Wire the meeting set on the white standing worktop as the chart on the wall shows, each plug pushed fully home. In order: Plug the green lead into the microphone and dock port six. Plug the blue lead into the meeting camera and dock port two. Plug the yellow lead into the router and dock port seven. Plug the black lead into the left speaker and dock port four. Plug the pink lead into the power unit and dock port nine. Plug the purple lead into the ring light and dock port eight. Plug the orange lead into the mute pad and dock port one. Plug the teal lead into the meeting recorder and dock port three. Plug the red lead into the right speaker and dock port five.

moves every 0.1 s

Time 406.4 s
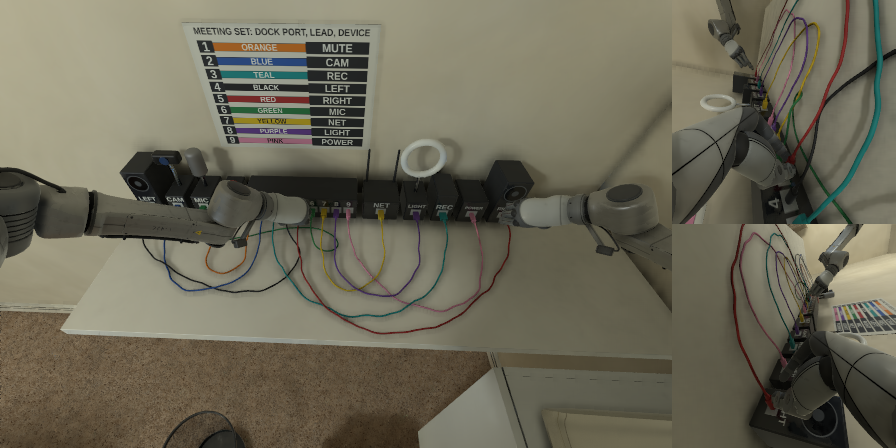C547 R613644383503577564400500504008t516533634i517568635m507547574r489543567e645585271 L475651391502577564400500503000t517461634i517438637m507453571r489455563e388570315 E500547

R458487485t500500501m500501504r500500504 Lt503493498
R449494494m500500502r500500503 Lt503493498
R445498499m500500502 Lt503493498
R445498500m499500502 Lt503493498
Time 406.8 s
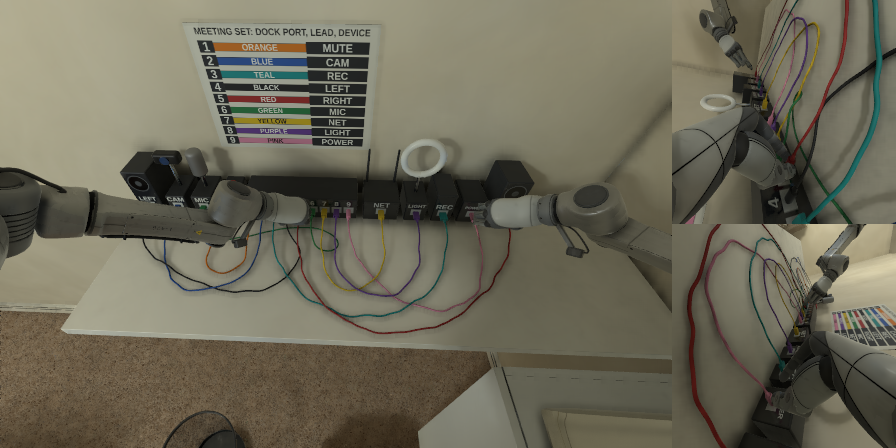C547 R593642380503577564400500504008t516533634i517568635m507547577r489543571e646581271 L475651391502577564400500503000t517461634i517438637m507453571r489455563e388570315 E500547

R445498499m499500502 Lt503493498
R446497498m500500502 Lt503493498
R446497498 Lt503493498
R445497498m500500501 Lt503493498
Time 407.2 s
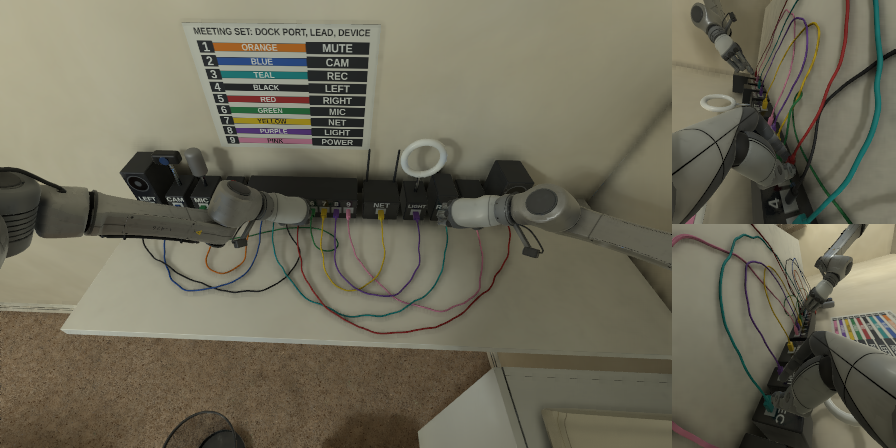C547 R571642380503576564400500504008t516533634i517568635m507547579r489543571e643577281 L475651391502577564400500503000t517461634i517438637m507453571r489455563e388570315 E500547

R445498499m500500501 Lt503493498
R446498499e479486538 Lt503493498
R447498499e476487538 Lt503493498
R451497498 Lt503493498
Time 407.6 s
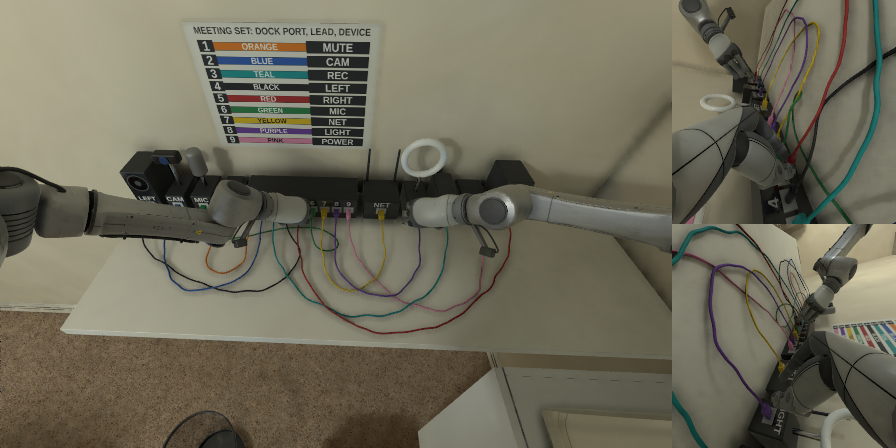C547 R550641380502576565400500504008t516533634i517568635m507547580r489543571e635570295 L475651391502577564400500503000t517461634i517438637m507453571r489455563e388569315 E500547

R458497498 Lt503493498
R467497497 Lt503493498
R477498497 Lt503493498
R484498498 Lt503493498
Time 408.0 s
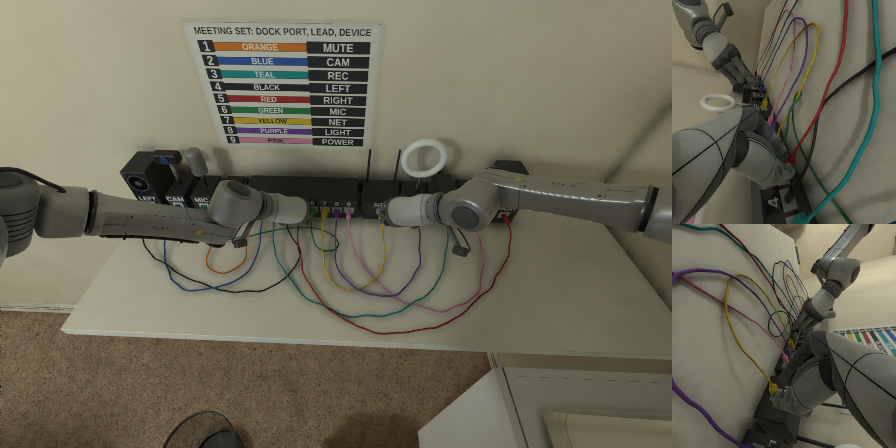C547 R538641380502577564400500504008t516533634i517568635m507547580r489543571e628569304 L475651391502577564400500503000t517461634i517438637m507453571r489455563e388569315 E500547

R488499498 Lt503493498
R491499498 Lt503493498
Lt503493498
Lt503493498
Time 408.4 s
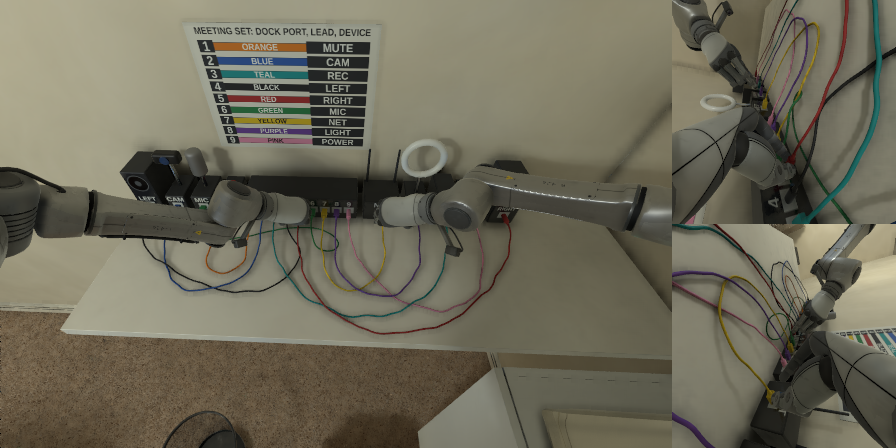C547 R535641380502577564400500504008t516533634i517568635m507547580r489543571e626570305 L475651391502577564400500503000t517461634i517438637m507453571r489455563e388569315 E500547

Lt503493498
Lt503493498
Lt503493498
Lt503493498
Lt503493498
Lt503493498
Re498497503 Lt503493498
R499499497 Lt503493498
Lt503493498
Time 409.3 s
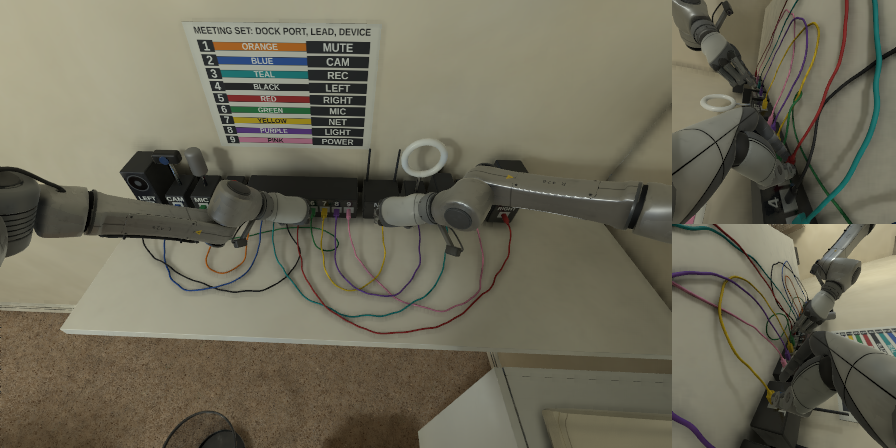C547 R535641380502577564400500504008t516533634i517568635m507547580r489543571e626569306 L475650391502577564400500503000t517461634i517438637m507453571r489455563e388569315 E500547

Lt503493498
Lt503493498
Lt503493498
L500499500499502500500t503493498
L500498501497503500500t503493498
L500497502498503500500t503493498
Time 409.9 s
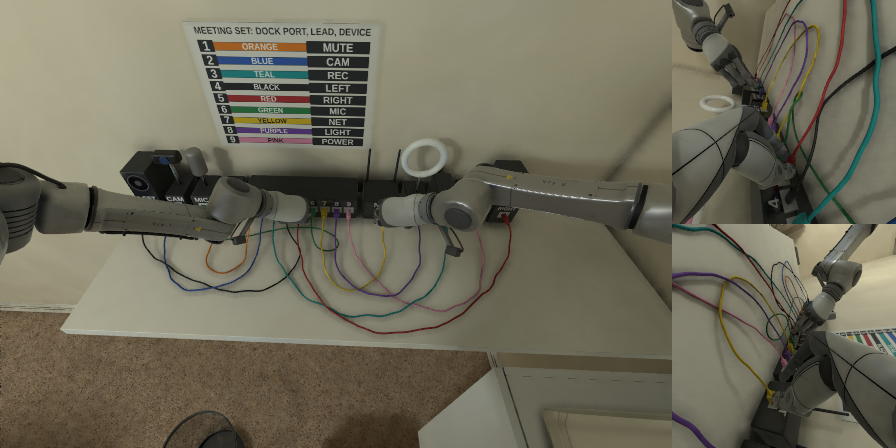C547 R535641380502577564400500504008t516533634i517568635m507547580r489543571e626569306 L475650391504578562400500506000t517461634i517438637m507453571r489455563e389568315 E500547

L500498503t503493498
L500499503t503493498
L500499502t503493498
L500499502t503493498
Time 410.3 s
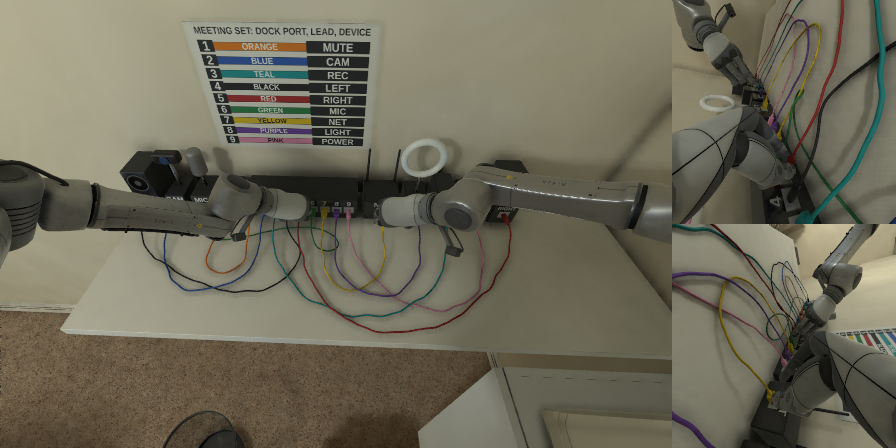C547 R535641380502577564400500504008t516533634i517568635m507547580r489543571e626569306 L476650393504578562400500507000t517461634i517438637m507453571r489455563e390568316 E500547

L499499503t503493498
Lt503493498
Lt503493498
Lt503493498
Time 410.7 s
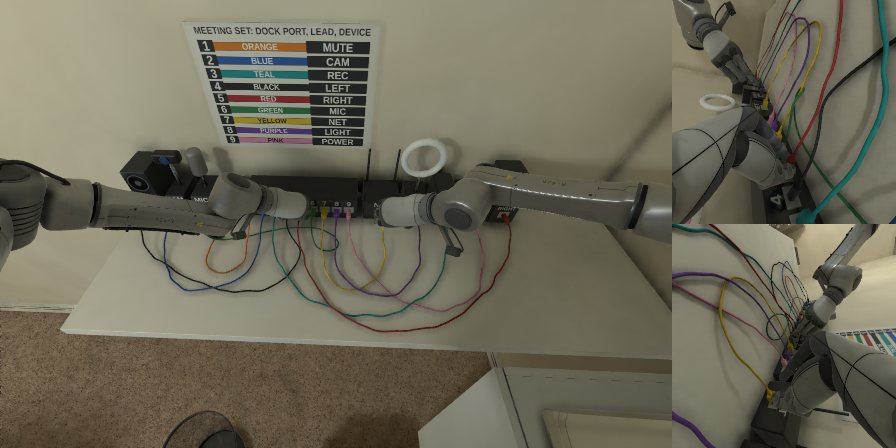C547 R535641380502577564400500504008t516533634i517568635m507547580r489543571e626569306 L475650394504578562400500507000t517461634i517438637m507453571r489455563e390568316 E500547

Lt503493498
Lt503493498
L500499500t503493498
Lt503493498
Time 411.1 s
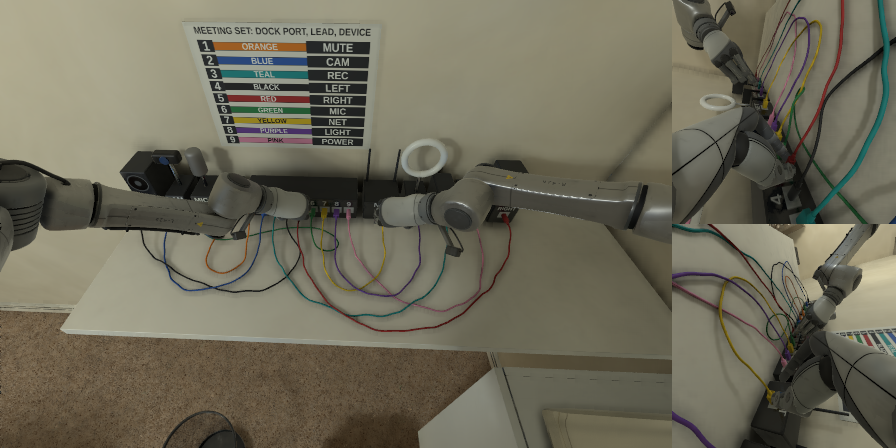C547 R535641380502577564400500504008t516533634i517568635m507547580r489543571e626569306 L475650394504578562400500507000t517461634i517438637m507453571r489455563e390568316 E500547

L500499501t503493498
Lt503492498i501509497
L500499502t503491497i501510496m500499499r500500499
Lt503489497i502511496m500499498r500499498
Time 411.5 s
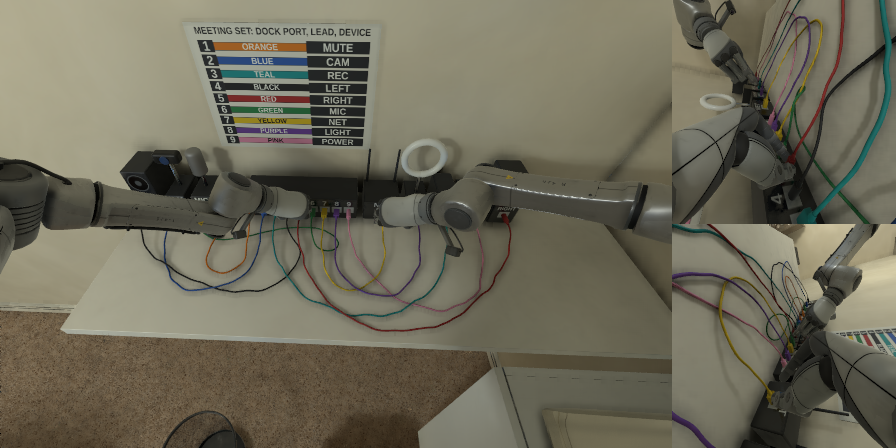C547 R535641380502577564400500504008t516533634i517568635m507547580r489543571e626570306 L475650394504578562400500507000t517461634i517438636m507452570r489455563e391568317 E500547

L500499502t503488496i502512496
L499499503t503487496i502514496m500500498r500499498
Lt503486496i502515495
L500500503t503487496
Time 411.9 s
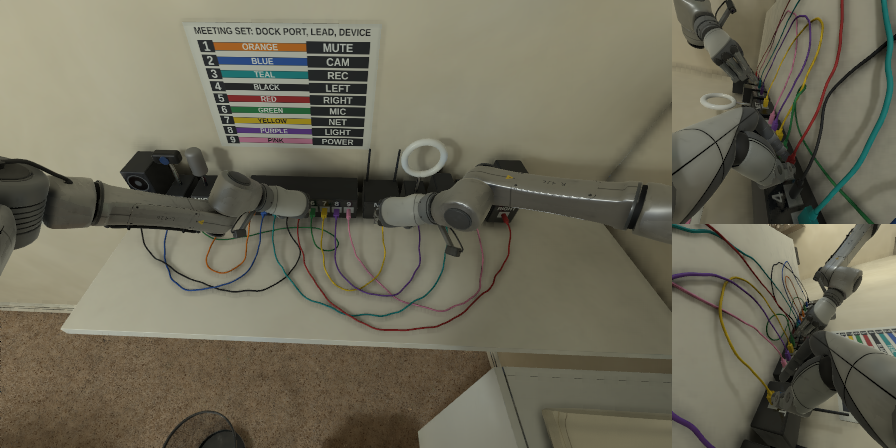C547 R535641380502577564400500504008t516533634i517568635m507547580r489543571e626570306 L475650395504578562400500507000t517460634i517438636m507452568r489453561e391568317 E500547

L500500502t504487496
Lt504487496
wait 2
Lt502491497i501510497
Lt500498499i500502499
Lt500501500i500499500
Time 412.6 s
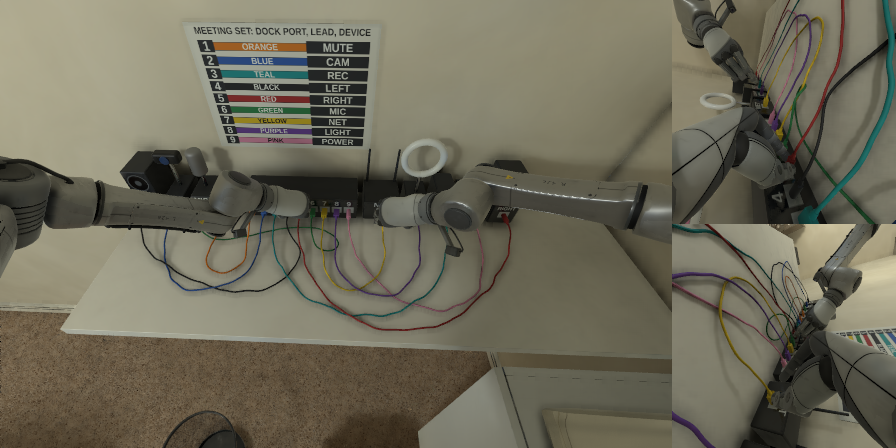C547 R535641380502577564400500504008t516533634i517568635m507547580r489543571e626570306 L475650395504578562400500507000t517461634i517438637m507452568r489453561e391568317 E500547

hold
Lt500501500i500499500
Lt500501500
Lt499504500i499497500
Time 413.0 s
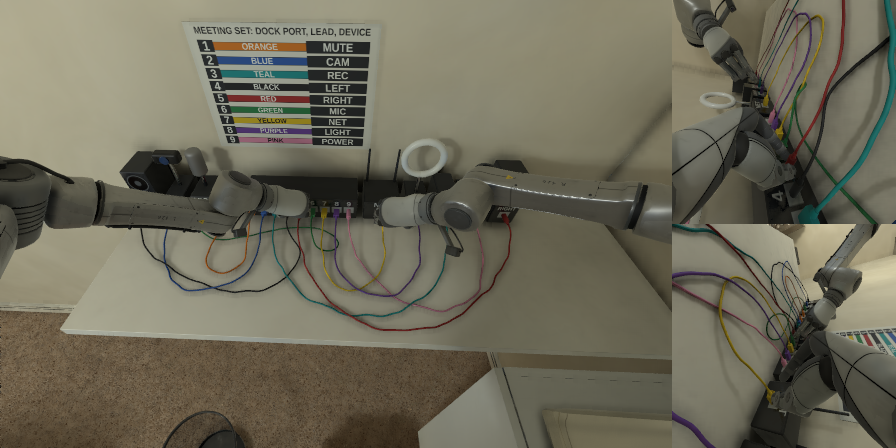C547 R535641380502577564400500504008t516533634i517568635m507547580r489543571e626569306 L475650396504578562400500507002t516462634i517436637m507452568r489453561e391568317 E500547

Li499495500
Li500496500m500500501r500500501
Lt500500499i500498499m500501505r500502505
L500500498500499500500t500499500i500501499m500501504r500503507
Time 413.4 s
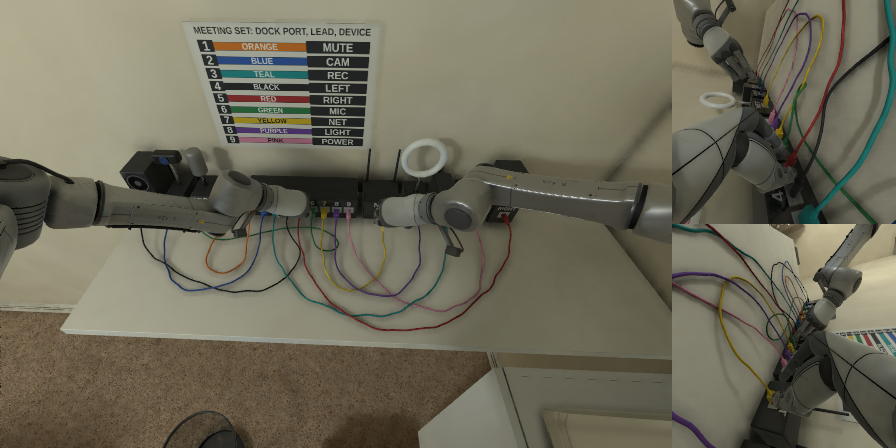C547 R535641380502577564400500504008t516533634i517568635m507547580r489543571e626569306 L475650396504578562400500507007t516466634i517433636m507452570r489454562e391568317 E500547

L500501496501498500500r500501505
L500502494502497500500m500500502r500501503
L500503494502498500500r500500501
L500502496m499500502
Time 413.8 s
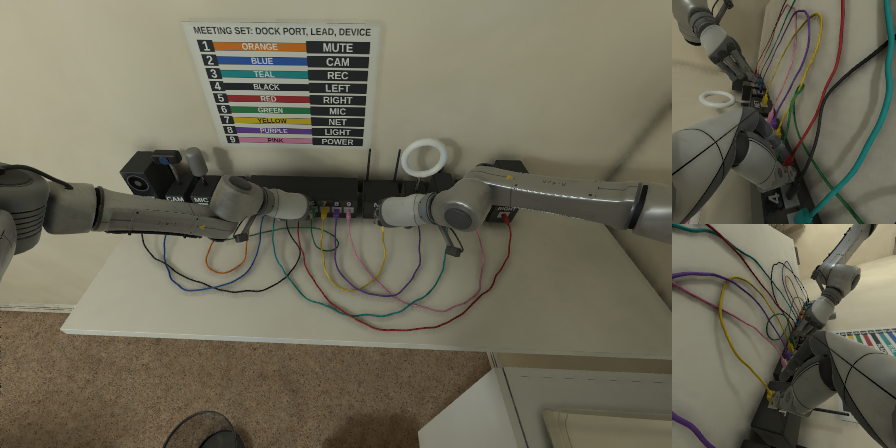C547 R535641380502577564400500504008t516533634i517568635m507547580r489543571e626569306 L475651394502577564400500504006t516465634i517434635m507453573r489456568e390570316 E500547

Lm499500502r500500501
Lm500500502r500500502
Lm500500502r500501503
Lm500500502
Lt500498500i500503500m500500505
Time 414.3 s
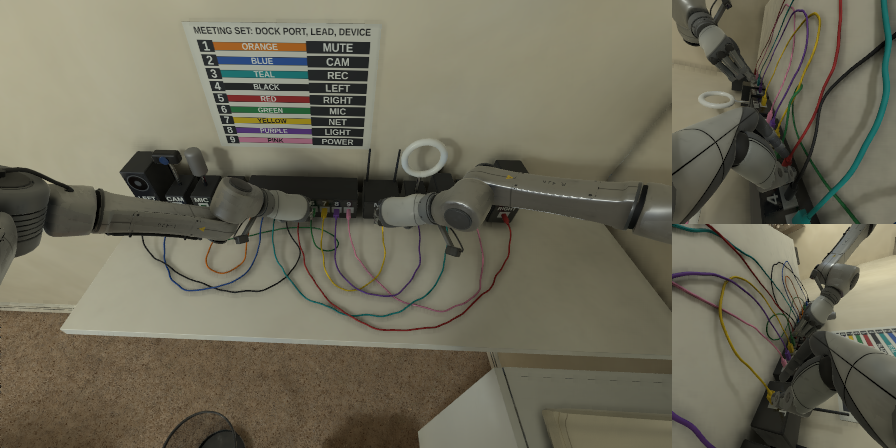C547 R535641380502577564400500504008t516533634i517568635m507547580r489543571e626569306 L475652394502577564400500504006t516465634i517433635m507453576r489457571e390570316 E500547

Lt501495500i501505500
Li501505500
Lt501495500i501505500
Lt501491497i502510497m500500499
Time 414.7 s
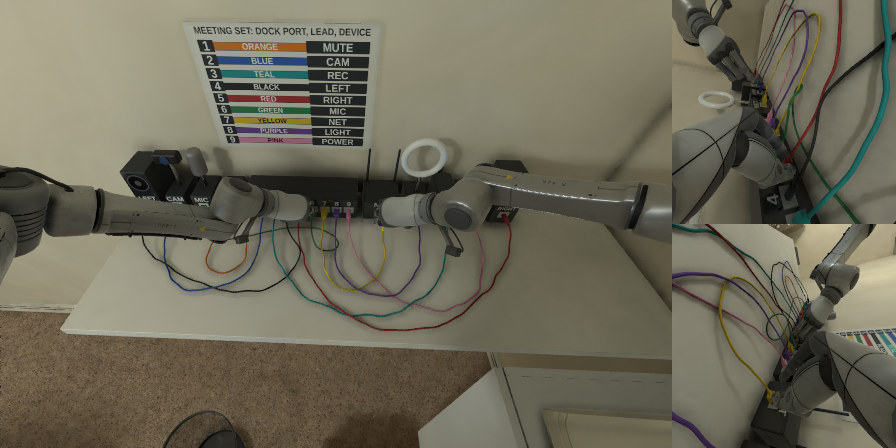C547 R535641380502577564400500504008t516533634i517568635m507547580r489543571e626569306 L475652394502577564400500504001t516462635i517437636m507453580r489457571e390570316 E500547

Lt502477491i504523490m500500497r500499497
Lt504465483i506534481m500500496r500500497
L500499498t504465482i505535480r500500497
Lt505464482i505536480m500500497r500500497
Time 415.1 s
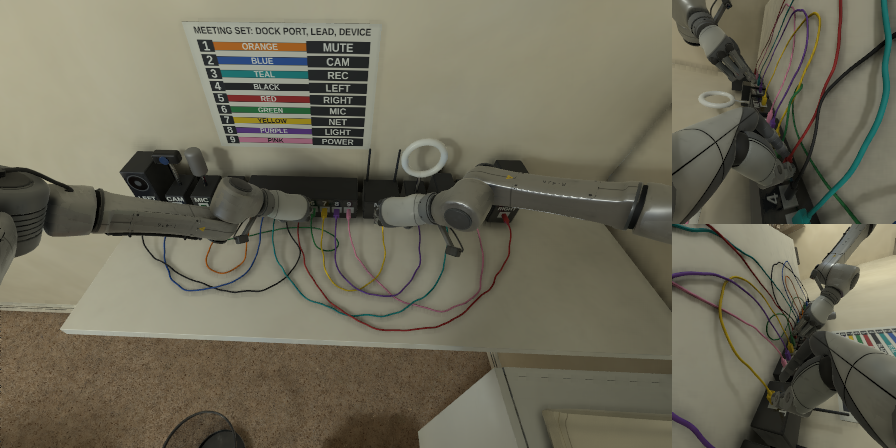C547 R535641380502577564400500504008t516533634i517568635m507547580r489543571e626569305 L475652394502577564400500504000t517460634i518439635m507453576r489457568e390570315 E500547

R500499498 Lt505464482i506535480m500500497r500500497
Lt505464482m500500497r500500497
L499498501t505464481m500500497r500499497
L500498502t505464481m500500497r500499497
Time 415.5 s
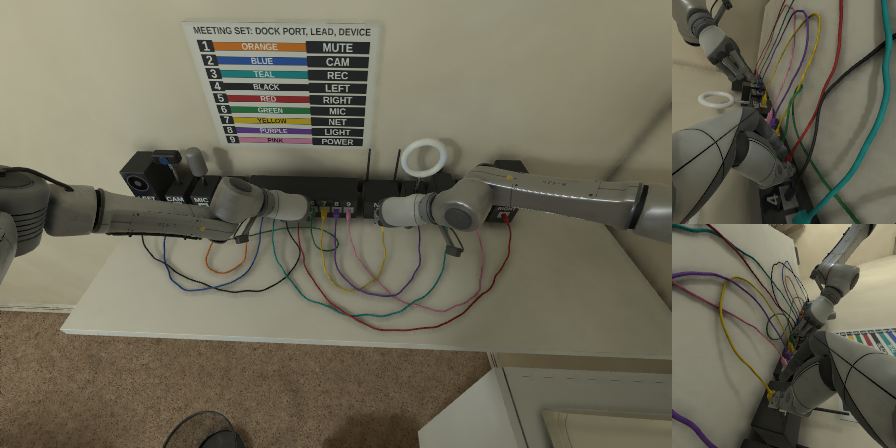C547 R535641380502577564400500504008t516533634i517568635m507547580r489543571e626569305 L475652394502577564400500504000t517460634i517439635m507453573r489456564e390570316 E500547

L500498504t505464482m500500497r500499497
L499499505t505464482m500500497r500499498
L499499506t505464482m500500497
L499499507t505464482m500499498r500498499
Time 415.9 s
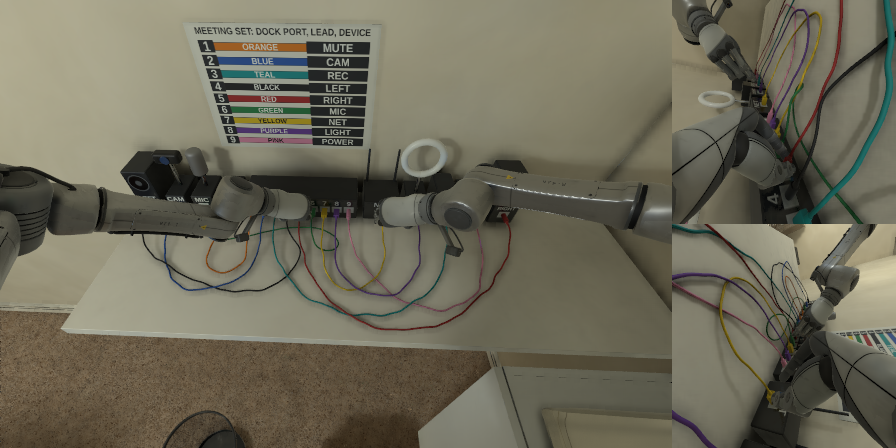C547 R535641380502577564400500504008t516533634i517568635m507547580r489543571e626570306 L476652395503577563400500504000t517460634i518439635m507452569r489455561e391570317 E500547

L499498508t505464482m500499498
L499498508t505464482
L499499509t505464482
L499499507t505464482
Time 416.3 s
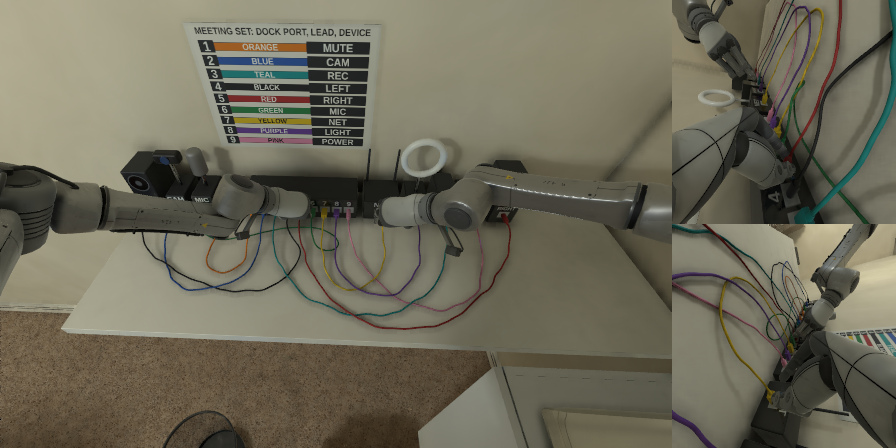C547 R535641381502577564400500504008t516533634i517568635m507547580r489543571e626570306 L476652397503577563400500504000t517460634i518439635m507452568r489453560e392570317 E500547

Lt505464482
L499499505t505464482
Lt505464482
Lt505464482
Lt505464482
Lt505464482
R501499498 L499499504t503476490i504524489
R507498496 L499499503t501494498i501506498
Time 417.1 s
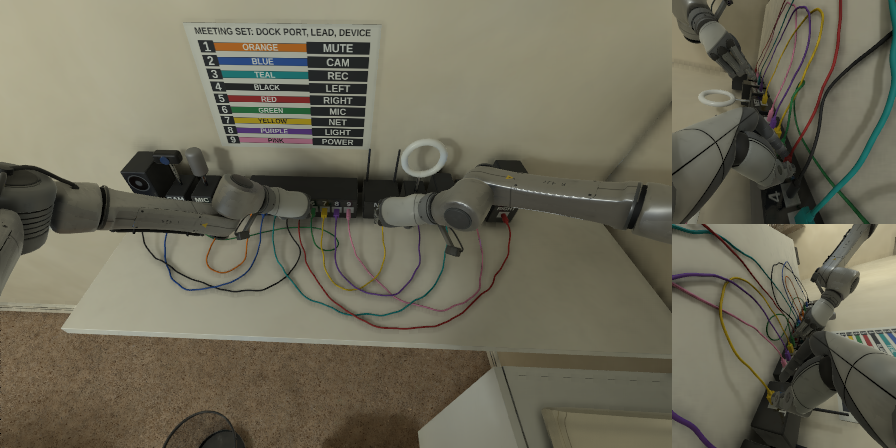C547 R535641380502577564400500504008t516533634i517568635m507547580r489543571e626570306 L476651397503577563400500504000t517460634i518439635m507452568r489453560e392570318 E500547

R514496493500501500500 L499499502t500501500i499500500
R521495490500502500500 L500500500i499500500
R526493487500502500500 L500499499t500501500i499500500
R530491485500502500500e519484481 L500495498i500499500
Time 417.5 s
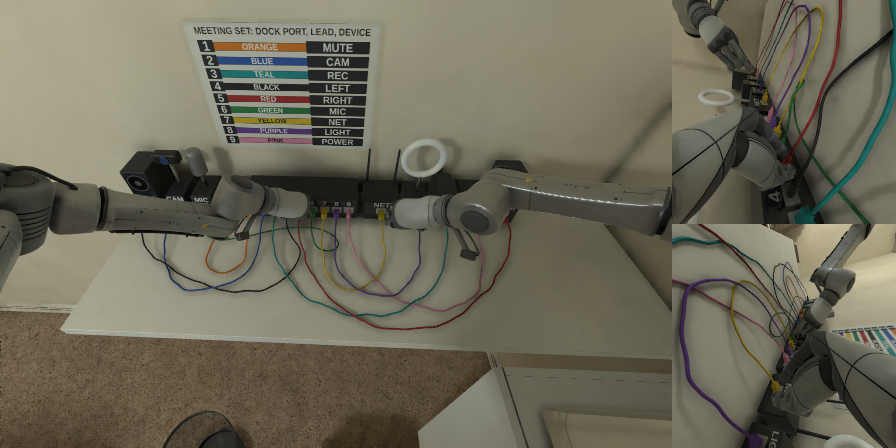C547 R542639377503577564400500505008t516533634i517568635m507547580r489543571e632567300 L475651396502577564400500504002t516462634i517437636m507452568r489453560e391570317 E500547

R533491483500502500500e519483479 L500491495t500502499i500497499
R534490482500502500500e519482477 L499484490
R534491481500503500500e518483476 L497478482t500502500
R533490482 L492470475m500501505r500502505
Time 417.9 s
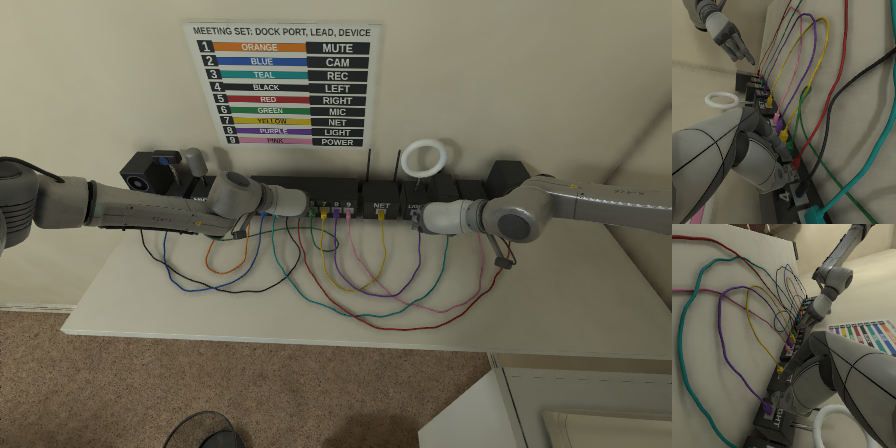C547 R558636370506577564400500509008t516533634i517568635m507547580r489543571e641559289 L475646392502577564400500504005t516464633i517434635m507452568r489453560e388565315 E500547

R533491482500502500500 L484468471500499500500r500501506
R534491483500502500500 L470473471500498500500m499501509r500501506
R533491483500503500500 L459480473500498500500r500501505
R533491483 L452486476499497500500m500499504r500502504
